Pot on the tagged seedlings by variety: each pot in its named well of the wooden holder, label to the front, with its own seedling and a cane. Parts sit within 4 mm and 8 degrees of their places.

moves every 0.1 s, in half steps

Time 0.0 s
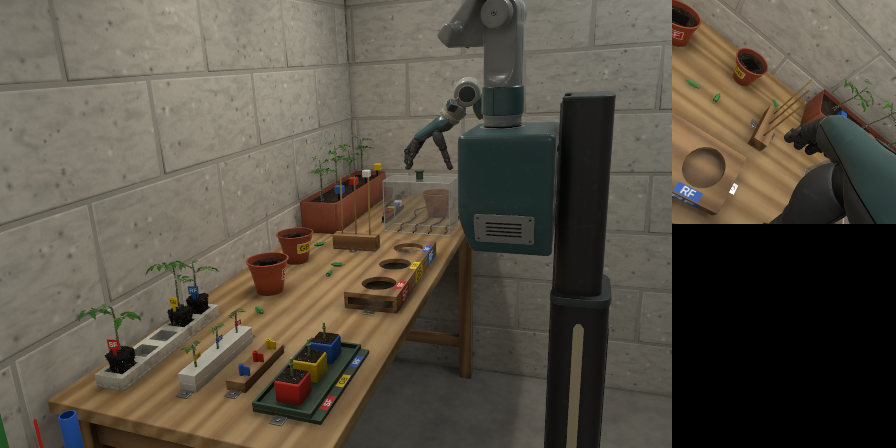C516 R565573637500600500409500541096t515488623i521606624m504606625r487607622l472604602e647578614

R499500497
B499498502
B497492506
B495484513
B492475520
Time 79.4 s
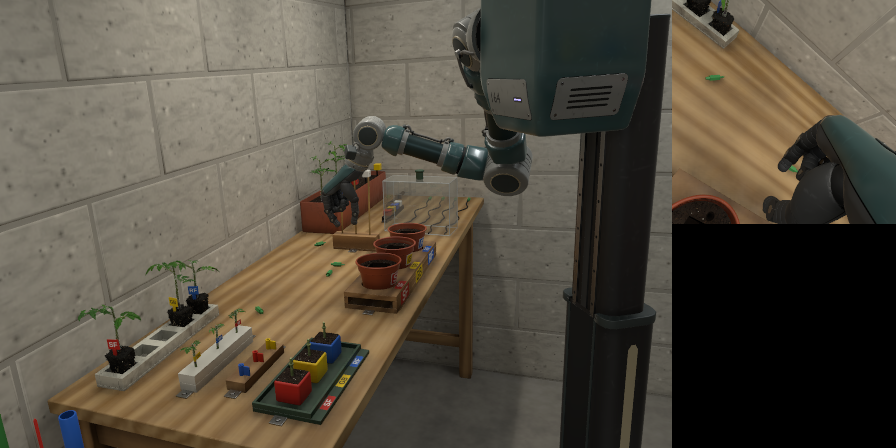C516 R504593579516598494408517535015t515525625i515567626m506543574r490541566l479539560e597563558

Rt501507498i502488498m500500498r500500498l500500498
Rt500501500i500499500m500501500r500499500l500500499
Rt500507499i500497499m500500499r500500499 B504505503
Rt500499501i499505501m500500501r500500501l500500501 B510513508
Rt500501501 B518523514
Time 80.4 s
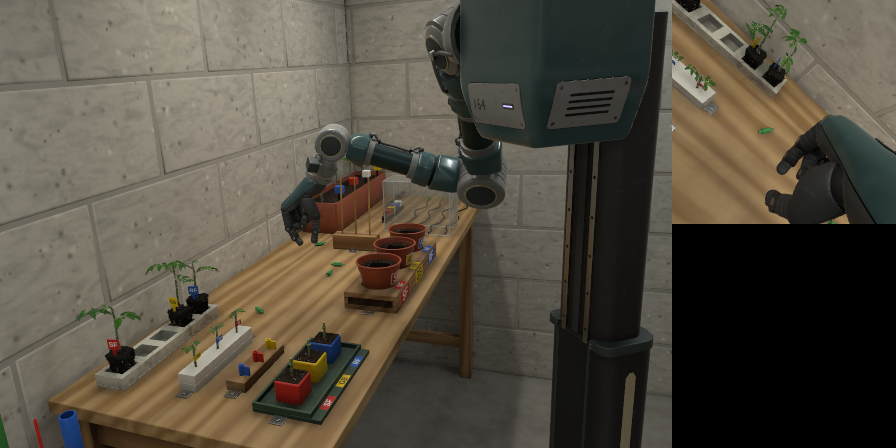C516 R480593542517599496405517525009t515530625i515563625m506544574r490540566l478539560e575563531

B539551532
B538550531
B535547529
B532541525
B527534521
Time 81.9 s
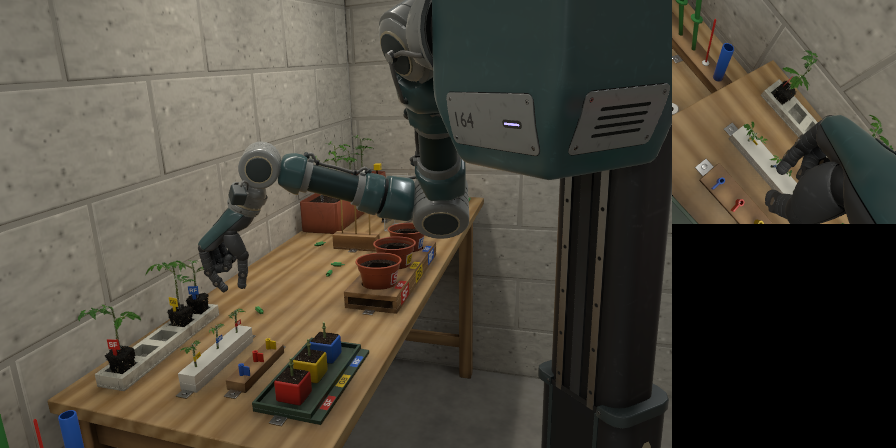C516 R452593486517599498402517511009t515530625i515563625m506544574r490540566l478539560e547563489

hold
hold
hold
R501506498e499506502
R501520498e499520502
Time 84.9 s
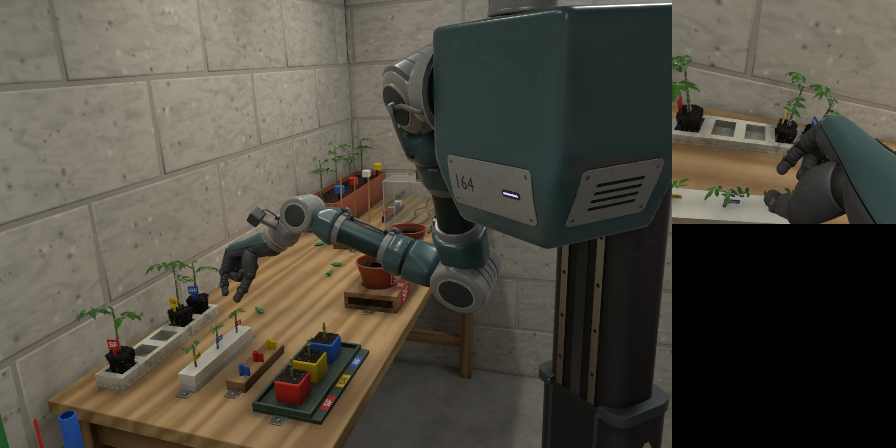C516 R446608510463591479426485565009t515530625i515563625m506544574r490540566l478539560e554589468

R498500528489528522500
R496502527489528522500
R496502527489526522500
R496502527490526520500
R498504528490528520500
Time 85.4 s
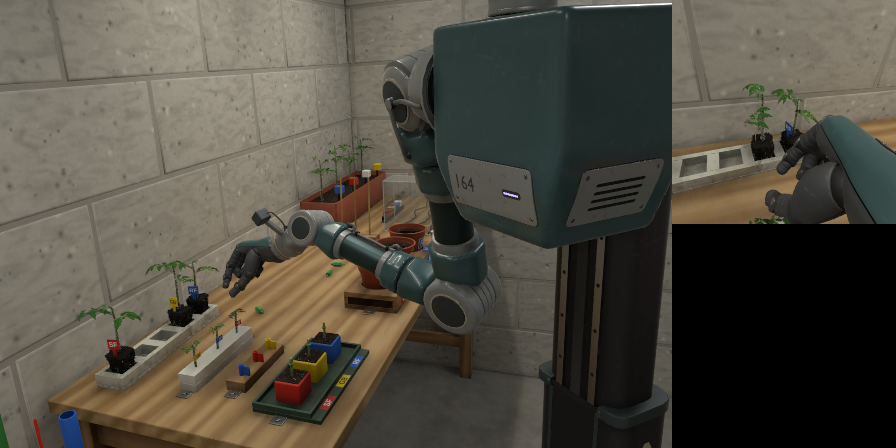C516 R444608518442579483448480583009t515530625i515563625m506544574r490540566l478539560e550593457

R496504527489528522500
R497504525489526522500
R496504527489526522500
R497506530489528522500
R496506527489528522500
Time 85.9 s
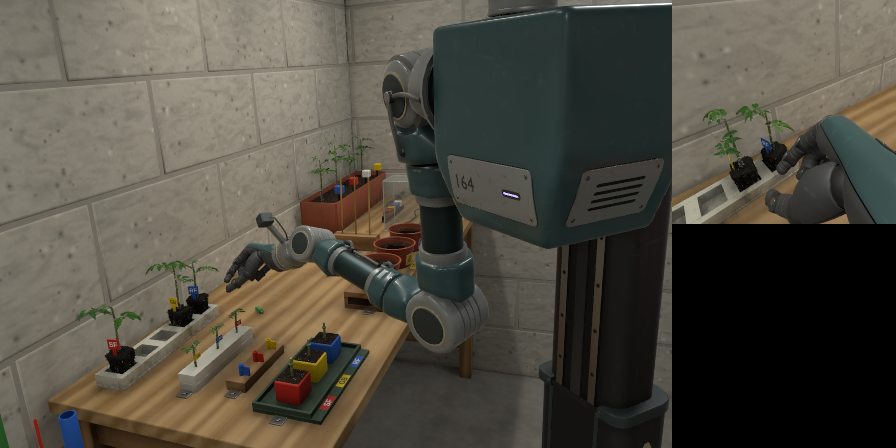C516 R441609526424564492475482595009t515530625i515563625m506544574r490540566l478539560e542595447

R496508527490526520500
R495508529490526520500e461500479
R495508529489528522500e463500484
R494510530489528522500e455498482
R493510532489526522500
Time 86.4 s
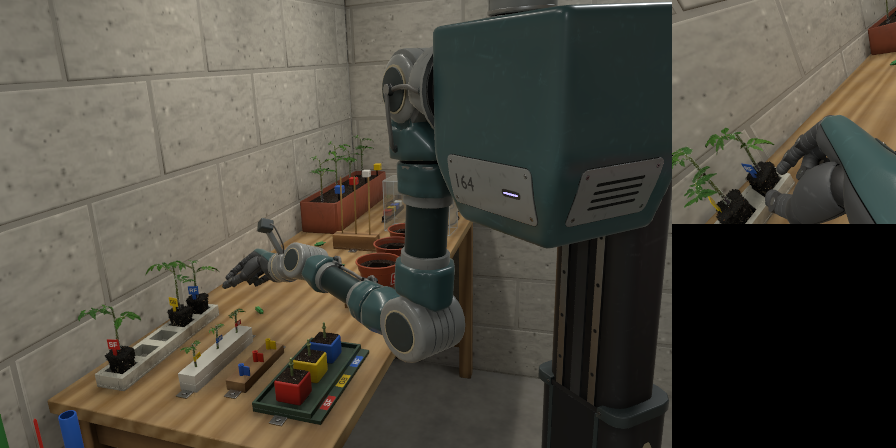C516 R439611535412548507502489599009t515530625i515563625m506544574r490540566l478539560e531596440

R492510534490526520500
R491512536490528520500
R487510536490526520500
R475508532493518514500
R465506525496510507500
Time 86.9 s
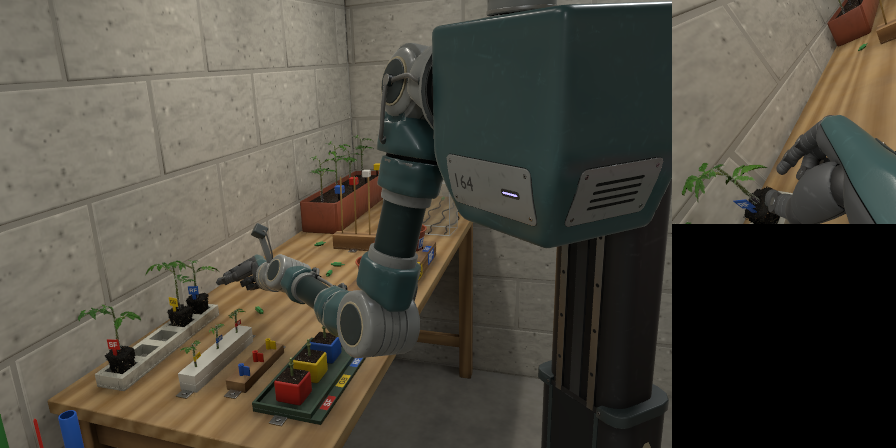C516 R433613545409535522523499597009t515530625i515563625m506544574r490540566l478539560e515593438

R468504515
R479502507
R490500502
R498498499
hold
hold
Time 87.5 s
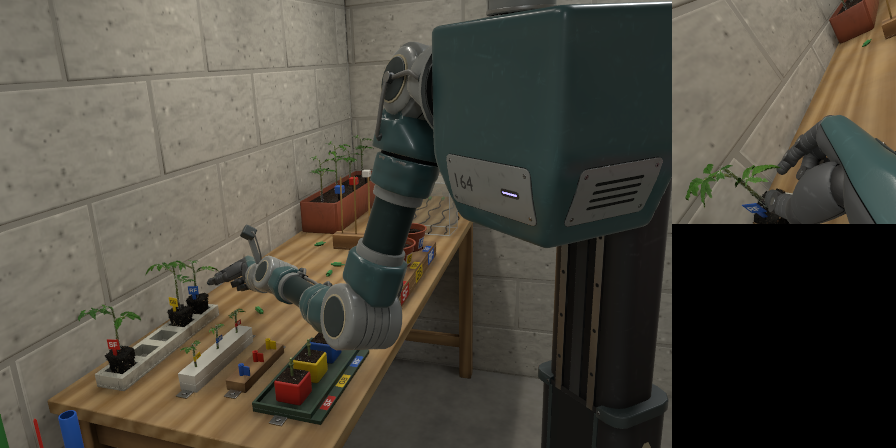C516 R429614546409534523524499597009t515530625i515563625m506544574r490540566l478539560e509591441

hold
hold
R504498500
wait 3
R496498498498504499500
R486498497498506499500
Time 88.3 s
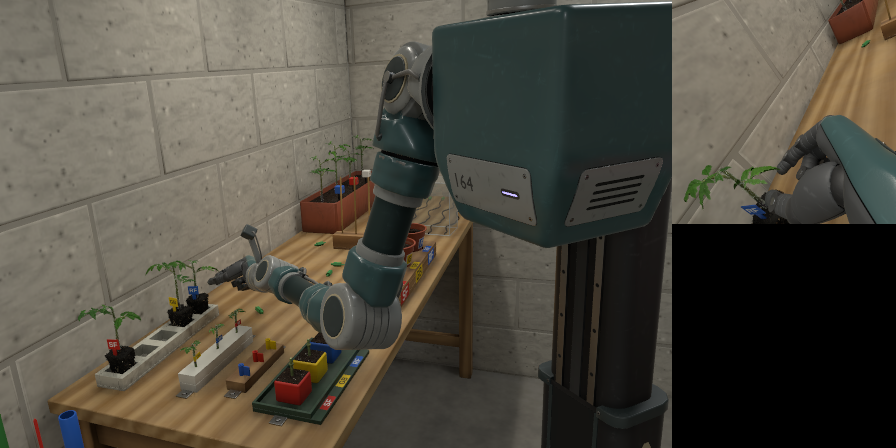C516 R429614547409535523525500597009t515530625i515563625m506544574r490540566l478539560e507591440

R471500495498512499500
R466502497499516497500
R463502498
R470498503500504500500
R479496507500502500500
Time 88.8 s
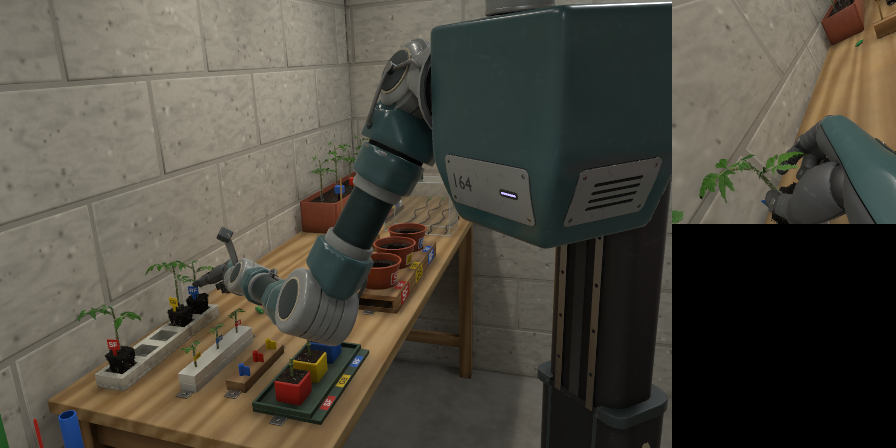C516 R419614547412536531533500594009t515530625i515563625m506544574r490540566l478539560e493584437

R481498506
R489496504498500495500
R498496499496500489500
hold
hold
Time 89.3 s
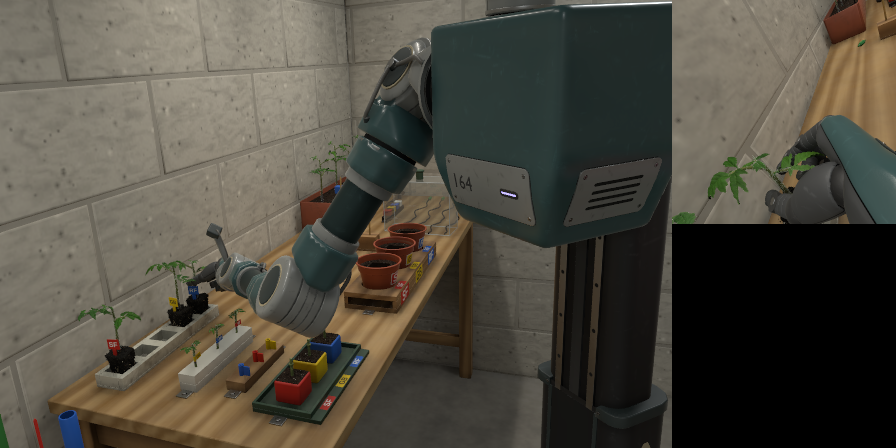C516 R417614548414541530533500594009t515530625i515563625m506544574r490540566l478539560e487580437

hold
R502496501t500505500i500497500
Rt500507500i500495500
R500498500i500495500
Rt500506500i501495500
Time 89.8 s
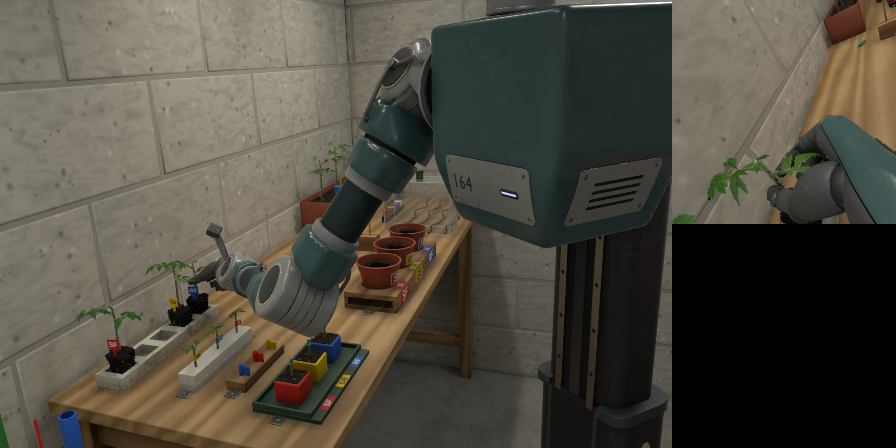C516 R416614548414541530533500594001t515535625i516559626m506544574r490540566l478539560e486580437

R503498499t500506500i501495500
Rt500506500i501495500
Ri501495500
R503496499t500506498i500495498r500500499
R503488499t501510496i501491496m500500497r500500497l501500498
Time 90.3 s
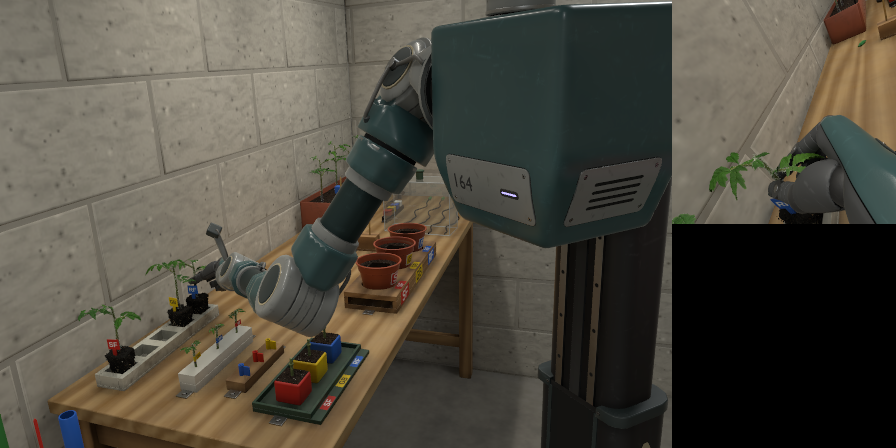C516 R416614548414541530533500594000t515539626i516555626m506544574r490540566l478539560e486580437

R504476497t501511496
R504460495t501511496i502490496m500500497r500500497l501501497
R510446494i502490497m500500497r500500497
R520432483t501510497m500500497r500500497l501500498
R529424472m500500497r500500497l500500498
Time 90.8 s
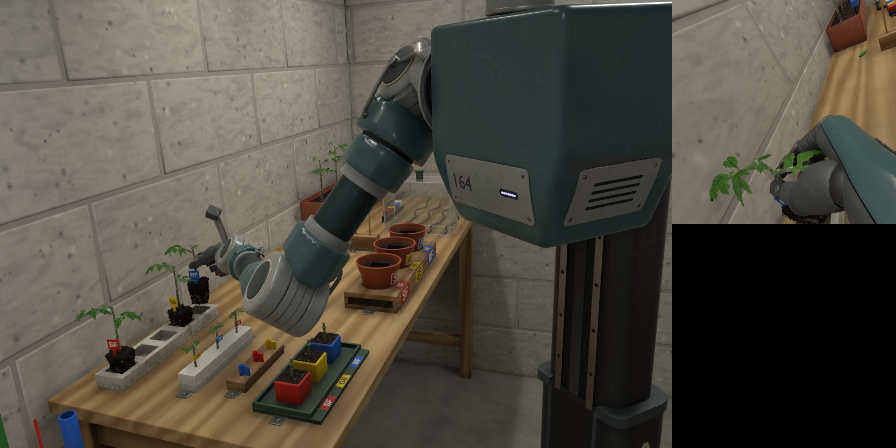C516 R418602547414541530533500594000t515541624i517555626m506544569r490540561l479540556e483577432

R536412462
R542406460t502510497m500500497r500500497l500500498
R543404459
R543404459m500500497r500501498l500501498
R542402460
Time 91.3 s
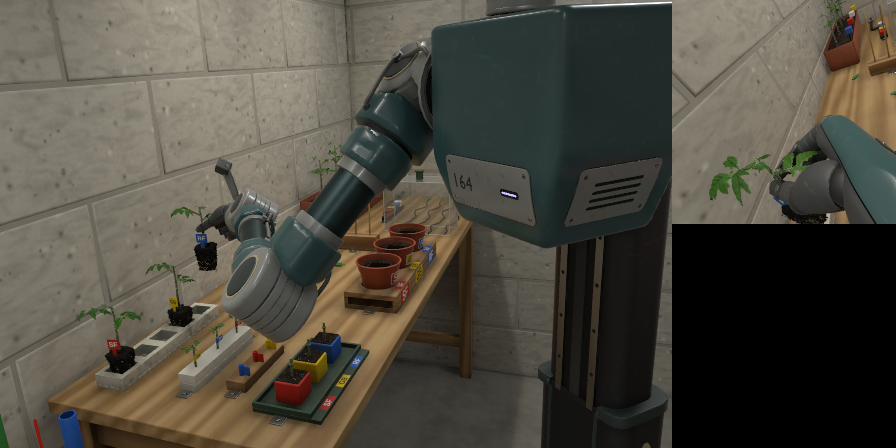C516 R429578536414541530533500594000t515541625i517555626m506544565r490540558l479540553e479571418

R542406460m500501498r499501499l500501498
R537416465
R530430470m500501498r500501499l500501499
R521450479
R515470487
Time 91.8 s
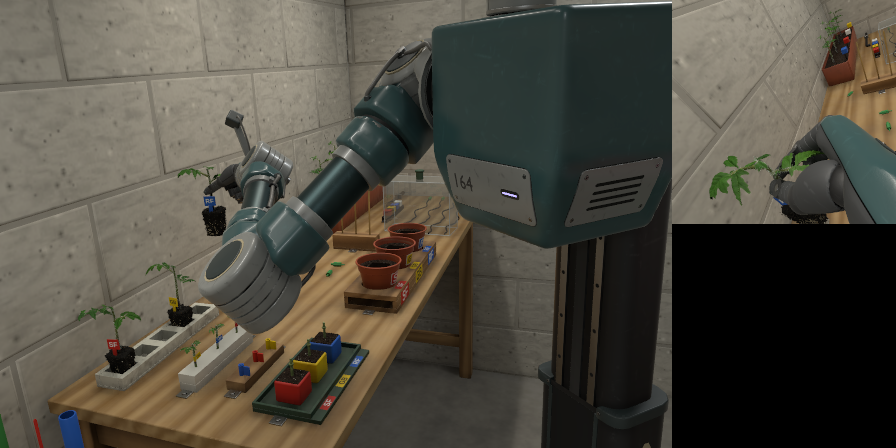C516 R437557528414541531534500594000t515541625i517555626m506545563r490542556l478542551e475563411

R508486493r499501499
hold
hold
hold
B499499500
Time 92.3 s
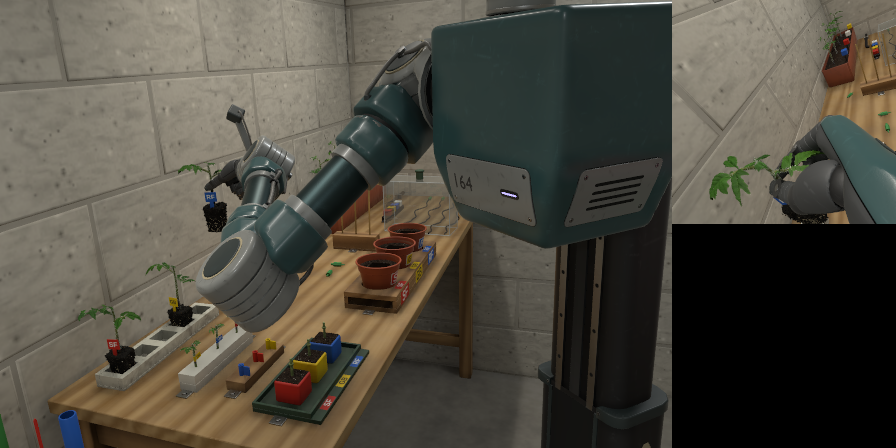C516 R438556527414541530533500594000t515541625i517555626m506545562r489542556l478542551e475563410

B495497500
B490495500
B485492500
B480489500
B475485501
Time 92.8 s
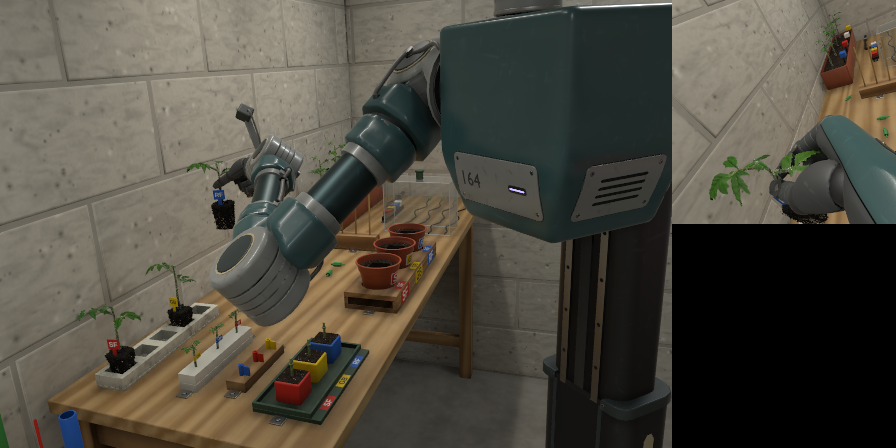C516 R442556532414541530533500594000t515541625i517555626m506545562r489542556l478542551e479563416

B471483501
Rt503510497r500501500 B467481501
B462479500
B458476500
B455474501
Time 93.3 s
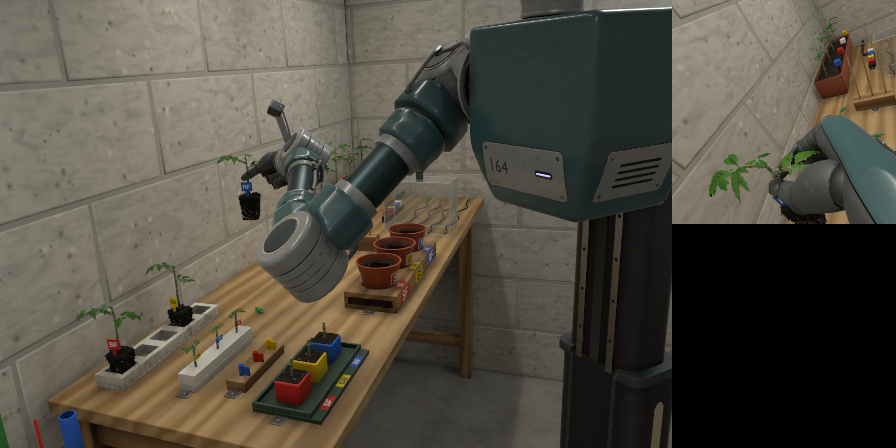C516 R455556549414541530533500594000t516541625i517555626m506545562r490543556l478542551e492563433

B451472501
B448470501
B445468501
R504498500 B443467501
B441466501
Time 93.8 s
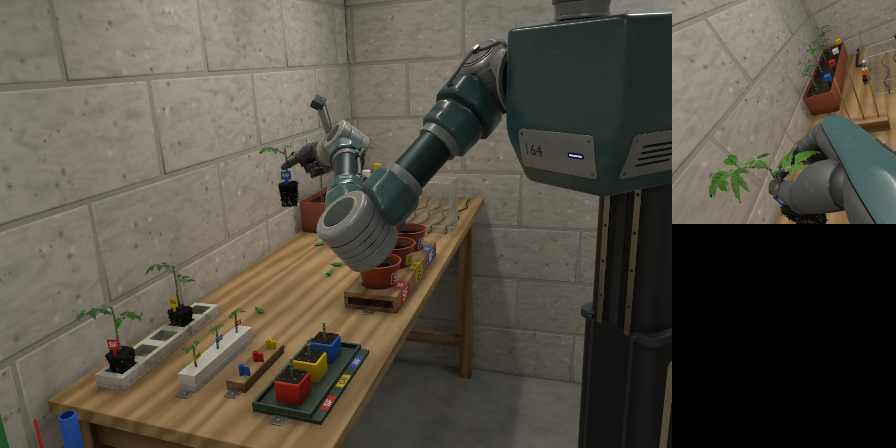C516 R474556576414541530533500594000t516541625i517555626m506545562r490543556l478542551e512563459

B439465501
B437465501
B436464501
B436463501
B436463501
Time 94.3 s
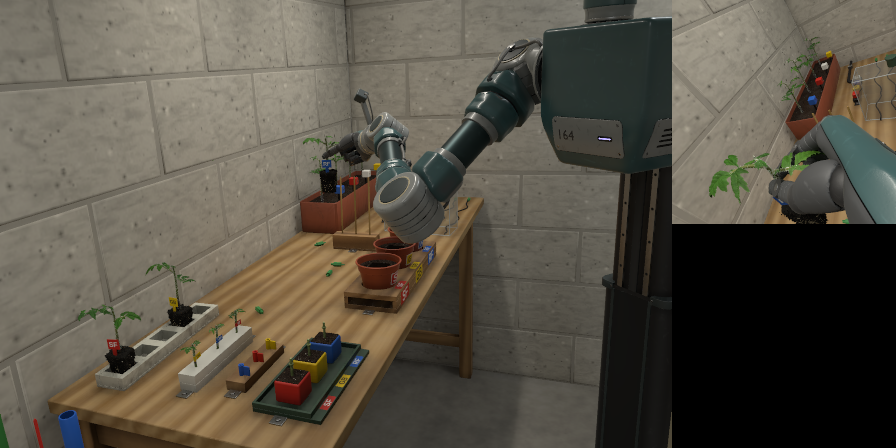C516 R498556607414541530532500595000t516541625i517555626m506545562r490543556l478542551e536563490

B436464501
B436464501
B438464501
B439465501
B441466501
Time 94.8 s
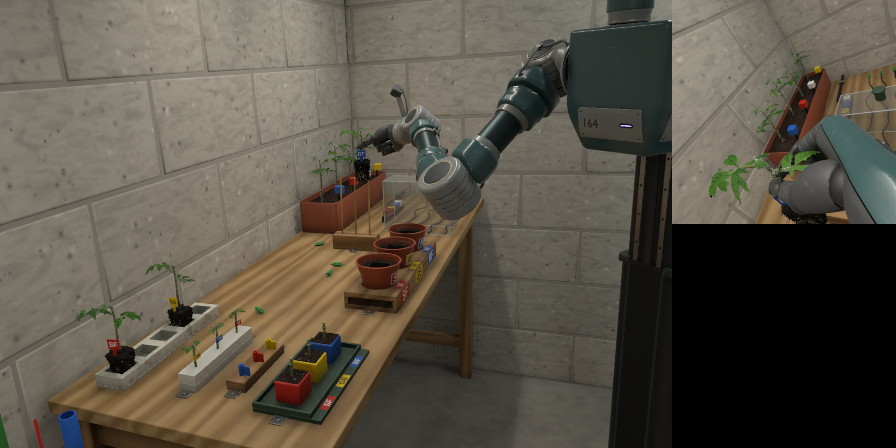C516 R521556638413541529532500595000t516541625i517555626m506545562r490543556l478542551e559563522

B443467501
B445469500
B448471500
B451472501
B455474501
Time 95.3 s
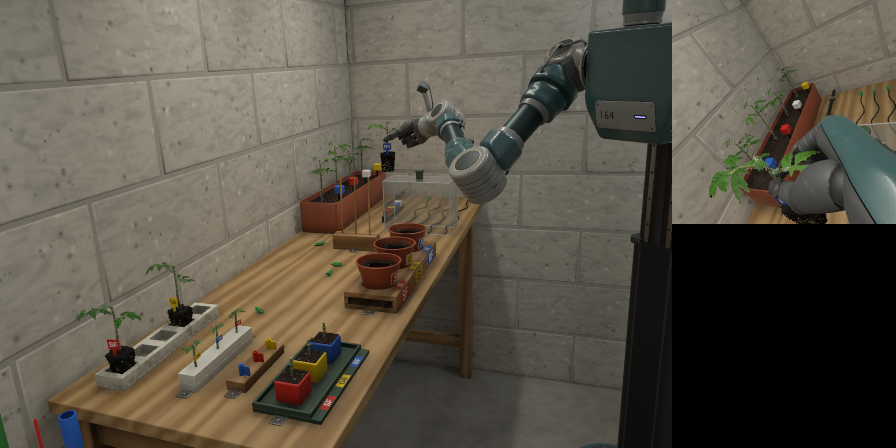C516 R541556665413541529532500595000t516541625i517555626m506545562r490543556l478542551e579563548

B459476501
B463479501
B467481501
B471484500
B475486500
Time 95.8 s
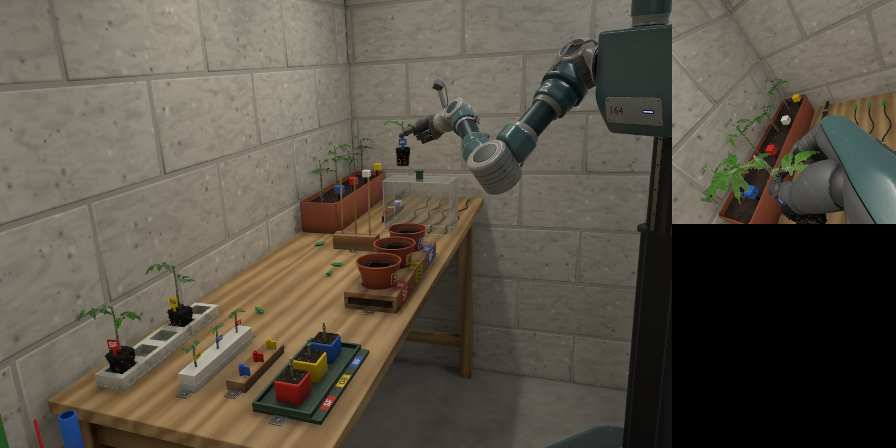C516 R554556683413541529531500595000t516541625i517555626m506545562r490543556l478542551e593563566

B480489500
B486491500
B491494500
hold
hold
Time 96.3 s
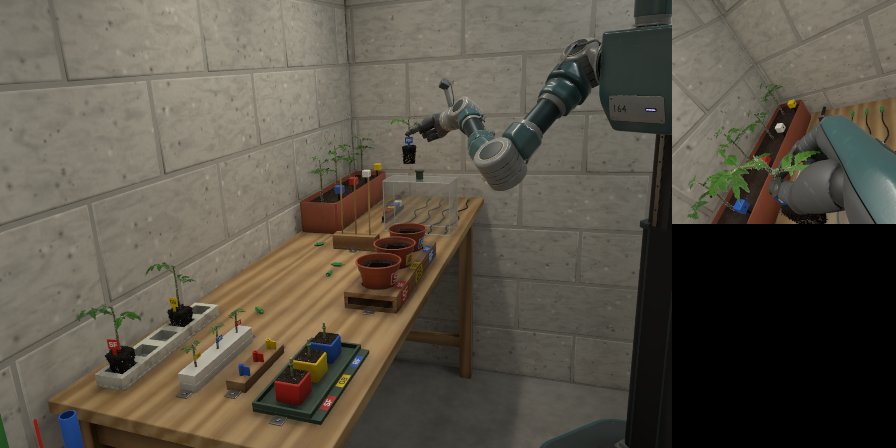C516 R558556690413541529531500595000t516541625i517555626m506545562r490543556l478542551e598563573

hold
hold
hold
R504502493500496500500
R500508478500490500500
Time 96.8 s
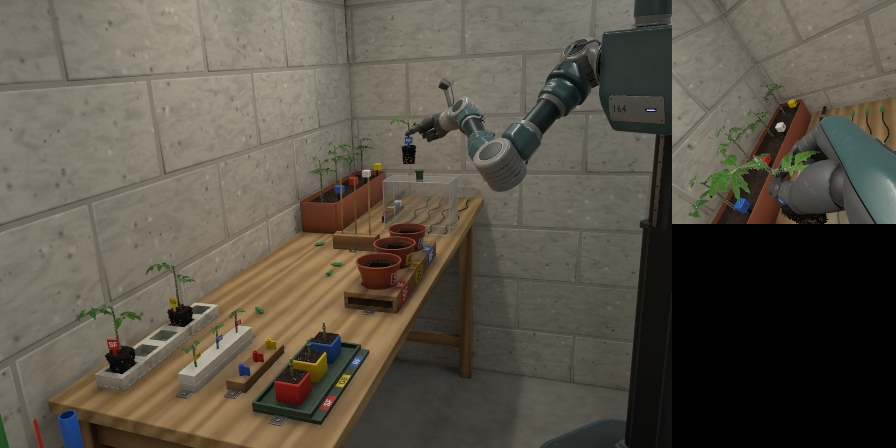C516 R558556688413541528530500595000t516541625i517555626m506545562r490543556l478542551e598564573

R497516461498482499500
R495522446498474499500
R493524441498468499500
R494524444498464499500
R494524448498462499500
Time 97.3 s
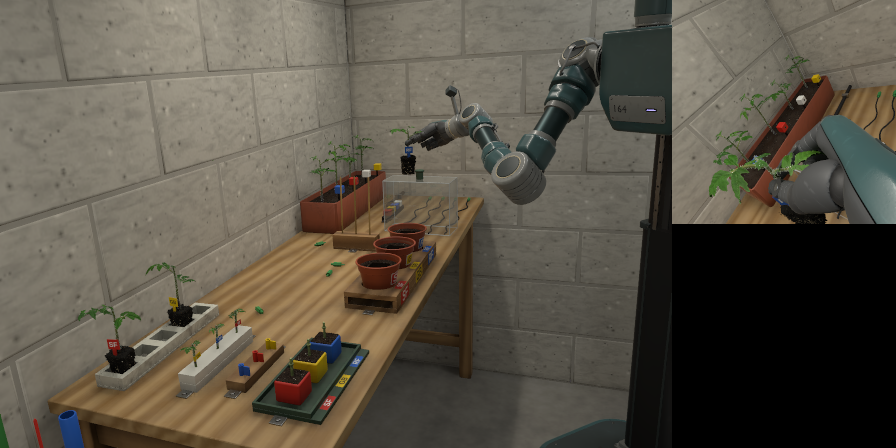C516 R556562674409542505506502600000t516541625i517555626m506545562r490543556l478542551e609572571

R492524452496462498500
R492522452496462498500
R492520452498462499500
R493520454498462499500
R493520454496464498500e533530532
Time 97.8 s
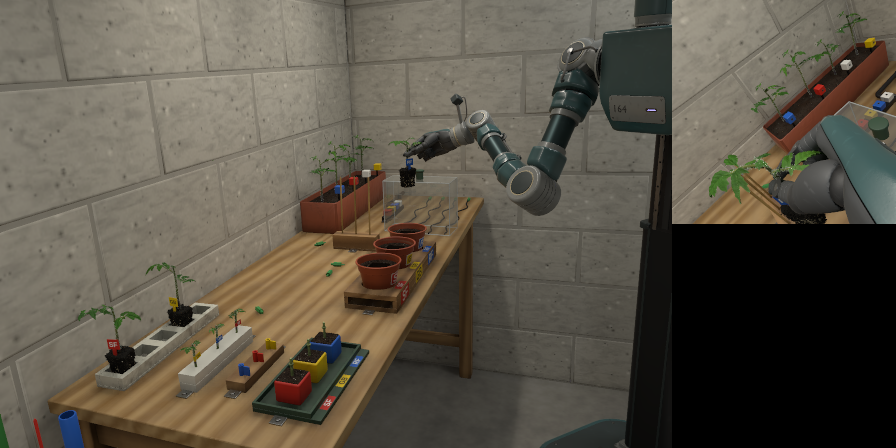C516 R554569660414543473472504596000t516541625i517555626m506545562r490543556l478542551e619581576

R492520454496464498500e545536540
R492520454498462499500e553538546
R492520452498462499500e559536551
R492522452498464499500e563534558
R490524448496464498500e564530560
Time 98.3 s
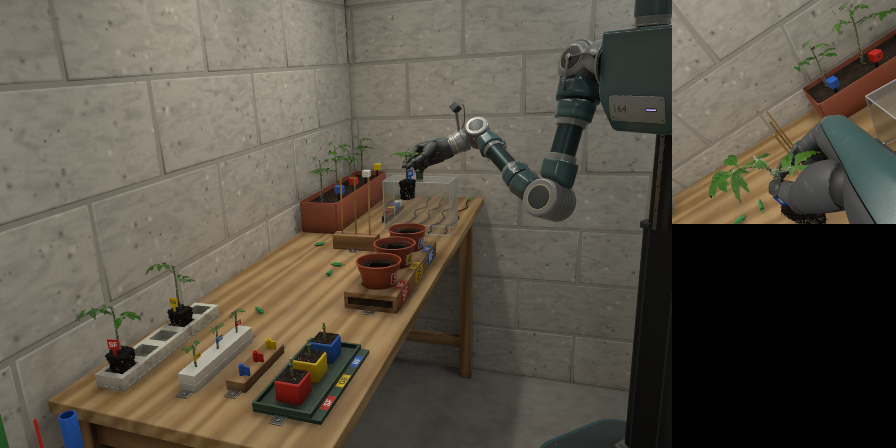C516 R551575646429544445441507581000t516541625i517555626m506545562r490543556l478542551e634591588

R489524446496462498500e560524563
R489526441496462498500e557516561
R488532438496466500500e554512558
R490542448497474501500e554510549
R495548464500484500500e542506532
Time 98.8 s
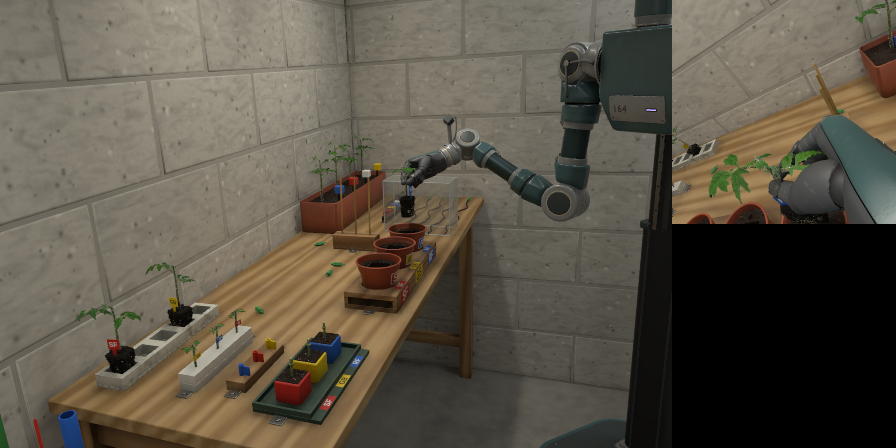C516 R549584630451543424419510558000t516541625i517555626m506545562r490543556l478542551e649595602

R498542481e528502516
R501528494500498500500e520500510
R503514499e510500507
hold
hold
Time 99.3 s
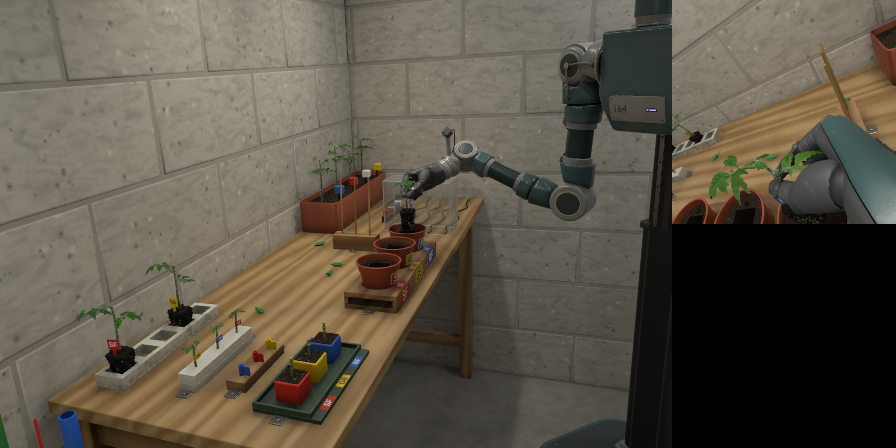C516 R548592628454543422417511555000t516541625i517555626m506545562r490543556l478542551e654596605

hold
hold
hold
R501498498
hold
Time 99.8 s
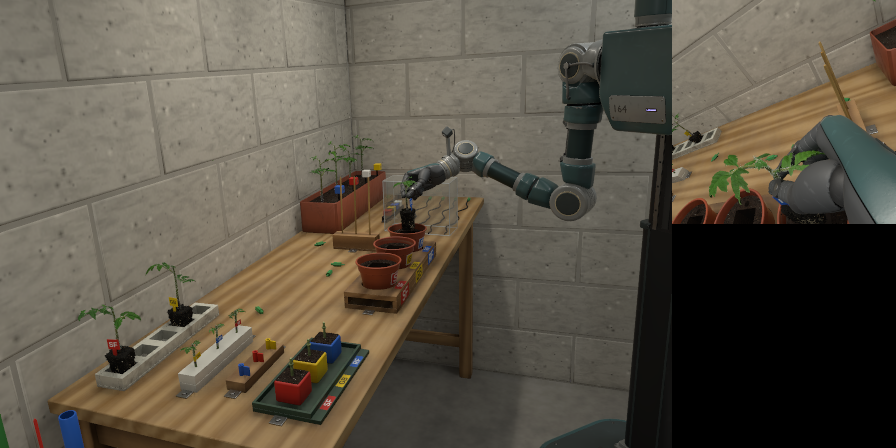C516 R548591628454543422417511555000t516541625i517555626m506545562r490543556l478542551e654596605

R501498498
hold
hold
hold
hold
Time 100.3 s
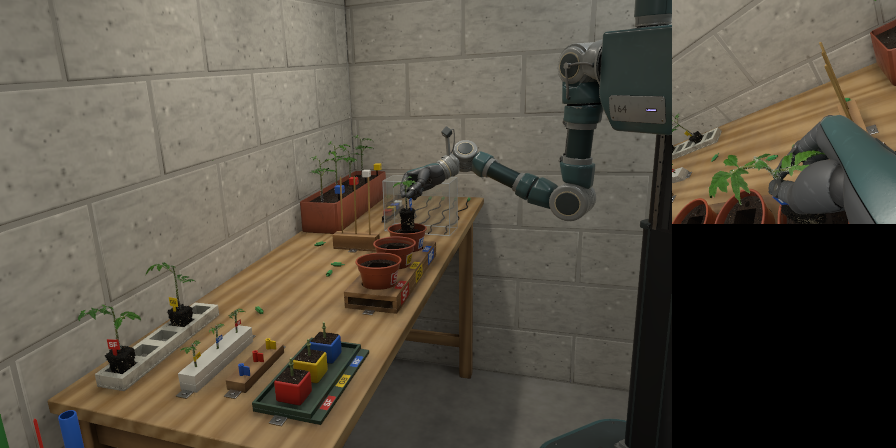C516 R548591628454543422417511555000t516541625i517555626m506545562r490543556l478542551e654596605

R503506495500500504500e511500501
R504514491502500510500e523500502
R504526491e530500512
R503534495500500504500e531498524
R501540498e530498530
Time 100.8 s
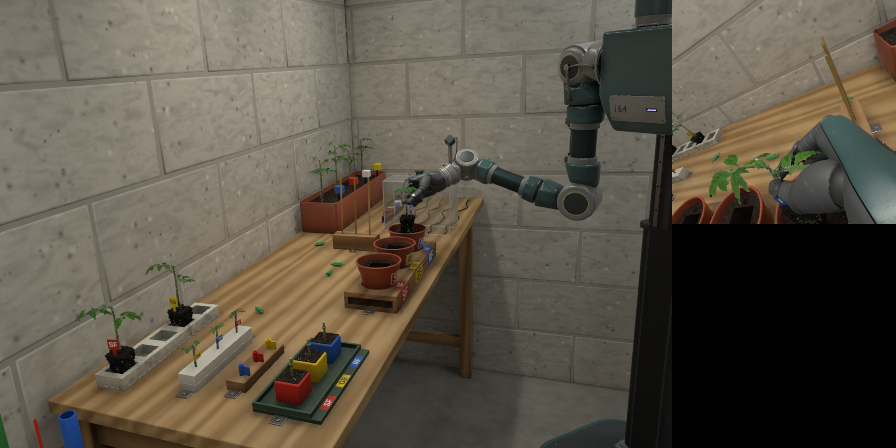C516 R548597626452541423417506555000t516541625i517555626m506545562r490543556l478542551e660595607

R503542499e526496528
R503534499e519496525
R503526499e514498520
R503522499e509498518
R503518499e507498517
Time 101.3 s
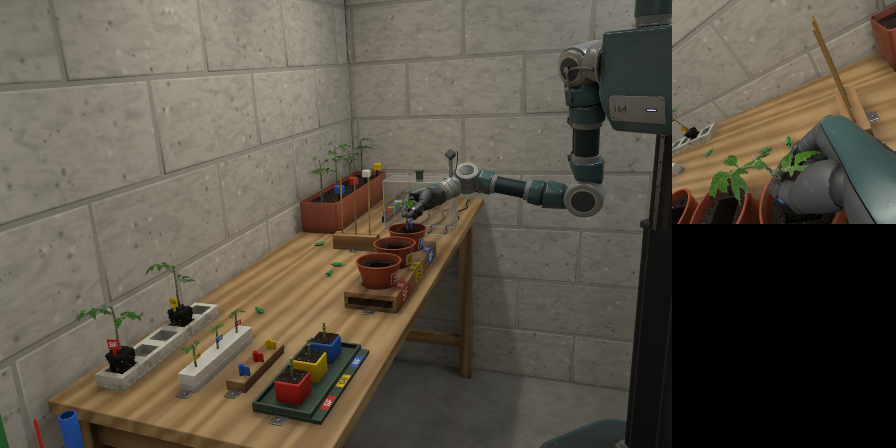C516 R548606626452541422417506555000t516541625i517555626m506545562r490543556l478542551e666595613

Re504498511
hold
hold
R502502496e502498510
R502504496e506496514
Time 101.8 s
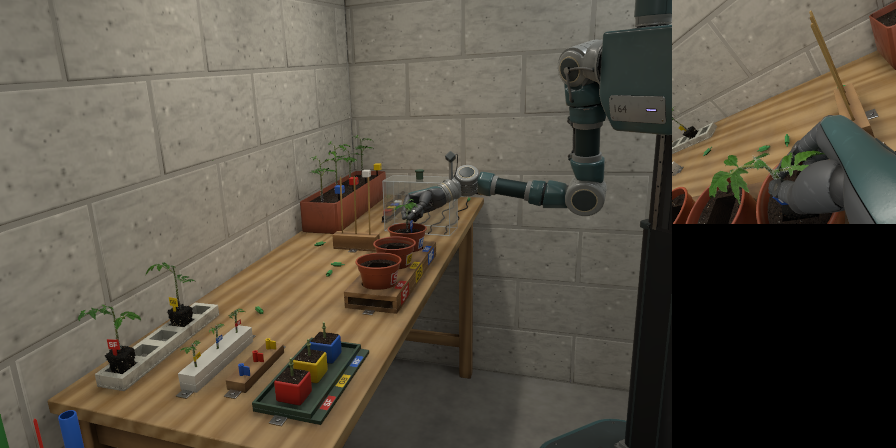C516 R548607626452541423417506555000t516541625i517555626m506545562r490543556l478542551e667594614

R504502497e505498512
hold
hold
hold
Rt502507498i501492498
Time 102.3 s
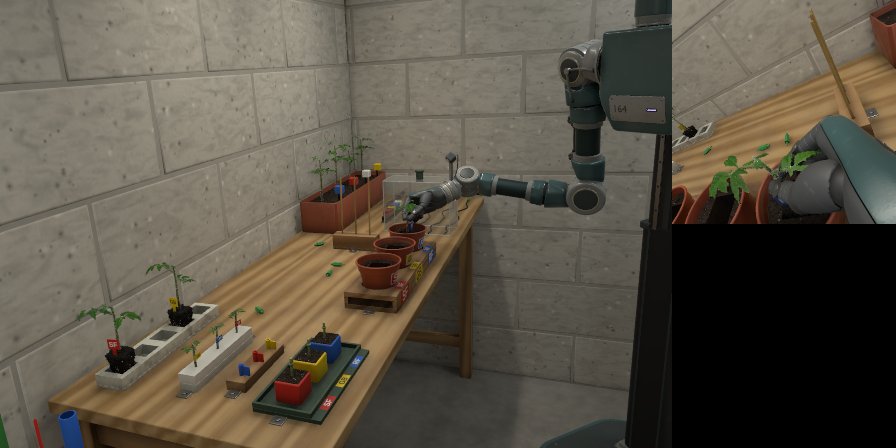C516 R549608626452541423417506555000t516541625i517555626m506545562r490543556l478542551e668594616

Rt501502499i500497499
Rt500499500i500501500
Rt500499500
Rt500499500i500502500
Rt500498500i500502500
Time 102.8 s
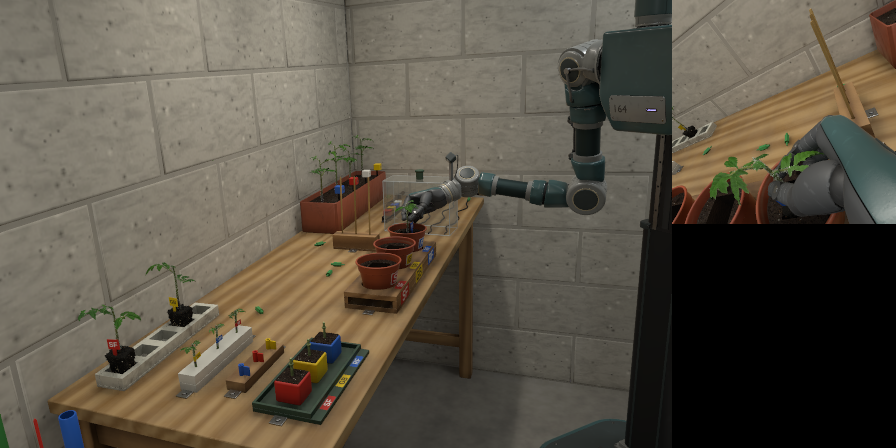C516 R549608626452541423417506555000t515539625i517556626m506545562r490543556l478542551e668594616

Rt500494500i499505500m500500502r500499501l500499501
Rt500491499i499508499m500497504r500500503l500500503
Ri499506499m500500505r500499504l501498505
Rm500498505r500499503l500499503
Rt500499500m500500507r500497504l501498505
